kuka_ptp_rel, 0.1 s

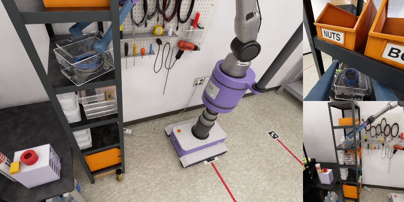R joints 17 25 96 -99 -38 75, 995 -39 754, 78 39 -49, 46 -89 1, 160. Torso joints 238. Camera 1006 697 1119, -31 -62 -72, -93 35 10

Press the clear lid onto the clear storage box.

GRIP(150.2)
